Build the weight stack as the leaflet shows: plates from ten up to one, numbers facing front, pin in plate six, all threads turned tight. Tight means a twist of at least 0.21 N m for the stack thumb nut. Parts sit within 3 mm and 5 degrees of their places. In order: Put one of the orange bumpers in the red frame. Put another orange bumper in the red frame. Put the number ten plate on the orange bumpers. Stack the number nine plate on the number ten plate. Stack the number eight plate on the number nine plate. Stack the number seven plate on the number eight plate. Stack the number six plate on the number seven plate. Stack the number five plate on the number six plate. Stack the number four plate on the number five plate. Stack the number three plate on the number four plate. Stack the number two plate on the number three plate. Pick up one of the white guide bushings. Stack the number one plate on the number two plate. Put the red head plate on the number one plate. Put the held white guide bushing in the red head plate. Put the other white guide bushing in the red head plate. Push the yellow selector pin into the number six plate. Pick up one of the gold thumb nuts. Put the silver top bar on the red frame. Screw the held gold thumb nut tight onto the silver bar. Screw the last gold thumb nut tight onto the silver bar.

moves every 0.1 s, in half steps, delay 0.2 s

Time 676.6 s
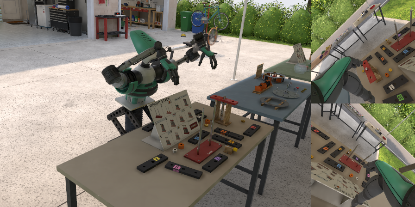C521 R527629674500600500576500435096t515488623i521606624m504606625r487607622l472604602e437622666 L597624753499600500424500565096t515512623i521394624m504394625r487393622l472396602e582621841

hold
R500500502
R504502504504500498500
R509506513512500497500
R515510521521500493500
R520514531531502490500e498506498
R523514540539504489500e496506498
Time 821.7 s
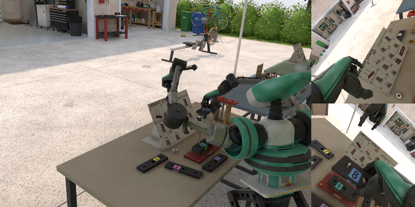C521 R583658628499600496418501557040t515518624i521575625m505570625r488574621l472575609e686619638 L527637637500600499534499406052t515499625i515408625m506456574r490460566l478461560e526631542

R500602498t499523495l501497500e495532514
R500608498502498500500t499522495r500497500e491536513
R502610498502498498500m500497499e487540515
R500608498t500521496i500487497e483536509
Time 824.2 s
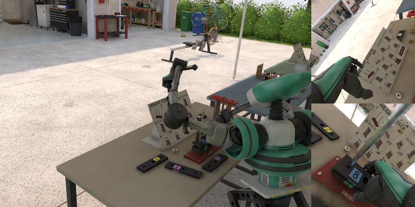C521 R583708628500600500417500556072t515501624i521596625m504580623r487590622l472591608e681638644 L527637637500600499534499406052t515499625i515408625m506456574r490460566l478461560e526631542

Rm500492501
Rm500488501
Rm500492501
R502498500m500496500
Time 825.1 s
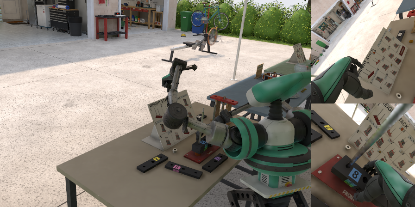C521 R583710628501600498417502556073t515503624i521591625m504590625r487590622l472592608e681639644 L527637637500600499534499406052t515499625i515408625m506456574r490460566l478461560e526631542

R500464500
R500432498r500502500
R502408498
R500384500e517450489 Le500500498
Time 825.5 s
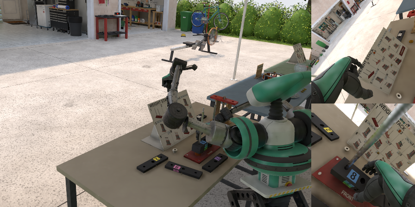C521 R583703628501600498417502556076t515501624i521592625m504592625r487592622l473591608e682635644 L527637637500600499534499406052t515499625i515408625m506456574r490460566l478461560e526630542

R500374502e517446485
R504368502e515448483
R510368505e517454483
R521372516500502500500e525460486
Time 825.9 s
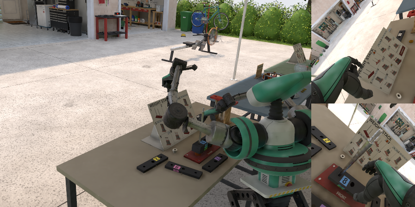C521 R583678628501600499417502556076t515501624i521593625m504592625r487593622l473591608e686625641 L527637637500600499534499406052t515499625i515408625m506456574r490460566l478461560e526630542

R536380531500504500500e537466489
R557396548500506500500e556478496
R576416562500506500500e570488499
R589440574500508500500e582500502
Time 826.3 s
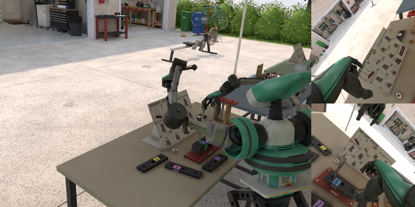C521 R590654634501600499419501558076t515501624i521593625m504592625r487593622l473591608e693618639 L527637637500600499534499406052t515499625i515408625m506456574r490460566l478461560e526630542

R596462581500508500500e588512502
R598478583500508500500e590524502
R600486583500508500500e586528498
R600488583500508500500e581528494
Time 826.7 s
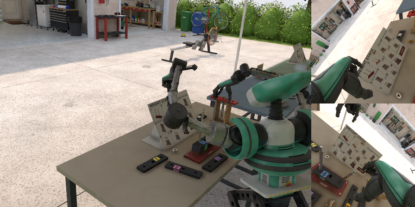C521 R606645647500600499422501562076t515501624i521593625m504592625r487593622l473591608e706618639 L527637637500600499534499406052t515499625i515408625m506456574r490460566l478461560e526630542

R602488585500508500500e573526489
R602486585500508500500e567522485
R602488585500508500500
R600486583500508500500
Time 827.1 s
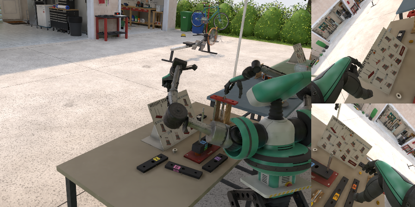C521 R630642667499600499426500567076t515501624i521593625m504592625r487593622l473591608e727625637 L527637637500600499534499406052t515499625i515408625m506456574r490460566l478461560e526631542

R600488583500510500500
R600488583502510500500
R600488585502508500500e531514486
R600488585500508500500e523508488
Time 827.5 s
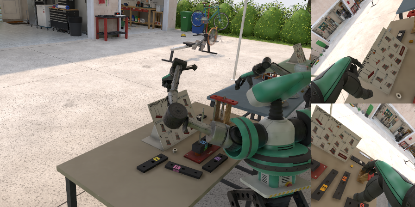C521 R650640684498600499430500571076t515501624i521593625m504592625r487593622l473591608e736630634 L527637637500600499534499406052t515499625i515408625m506456574r490460566l478461560e526630542

R600486583500508500500e517504489
R593488577500508500500
R583488568502508500500
R561492550
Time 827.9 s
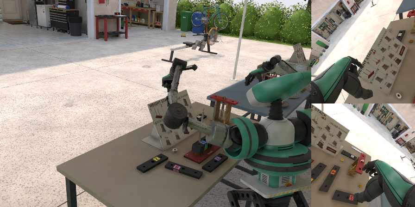C521 R668637699498600499433499574076t515501624i521593625m504592625r487593622l473591608e739631633 L527637637500600499534499406052t515499625i515408625m506456574r490460566l478461560e526631542

R540494533502504500500
R519498515
hold
hold
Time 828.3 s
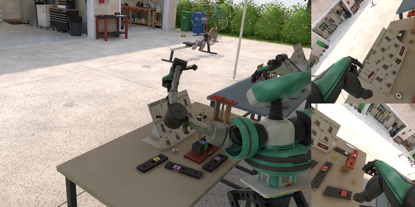C521 R679636708497600499436499577076t515501624i521593625m504592625r487593622l473591608e739632633 L527637637500600499534499406052t515499625i515408625m506456574r490460566l478461560e526630542

hold
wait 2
R498500502
hold
hold
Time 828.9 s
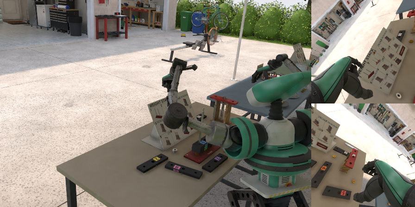C521 R680636709497600499436499577076t515501624i521593625m504592625r487593622l473591608e739632633 L527637637500600499534499406052t515499625i515408625m506456574r490460566l478461560e526630542

hold
hold
B498502501
B494506503
B490511505
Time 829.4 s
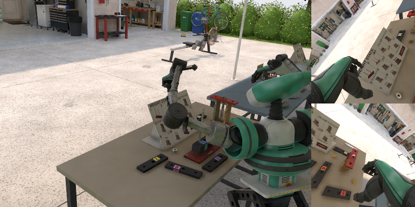C521 R679636709497600499436499577076t515501624i521593625m504592625r487593622l473591608e739632633 L527637637500600499534499406052t515499625i515408625m506456574r490460566l478461560e526630541

R496496494 B486516506
B481521508
B477525510
B474528512
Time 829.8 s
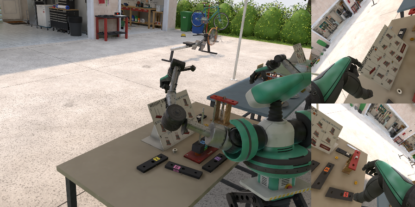C521 R674636704497600499435499576076t515501624i521593625m504592625r487593622l473591608e735632629 L523637630500600499536499407052t515499625i515408625m506456574r490460566l478461560e524630536

B471532514
B467535515
B464538516
B462540517
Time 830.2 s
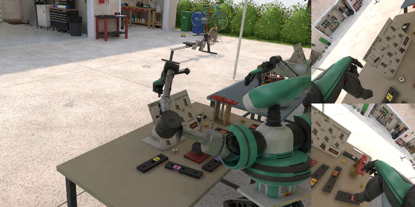C521 R659637688497600499432499573076t515501624i521593625m504592625r487593622l473591608e722632615 L510637608500600499540499408052t515499625i515408625m506456574r490460566l478461560e515630512

B461542518
B459544519
B458545519
B457545520
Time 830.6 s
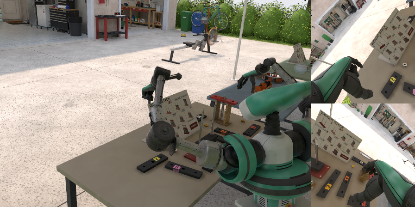C521 R641636667497600499428499570076t515501624i521593625m504592625r487593622l473591608e708632597 L497637579500600499544499410052t515499625i515408625m506456574r490460566l478461560e506630484

B458545519
B458545519
B459544518
R500500500 B460542518
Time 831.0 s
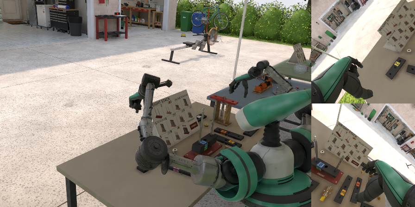C521 R623636643497600499425499566076t515501624i521593625m504592625r487593622l473591608e694632578 L484637548500600499549499413052t515499625i515408625m506456574r490460566l478461560e498630454

B463540518
B465538517
B467535515
B470532513
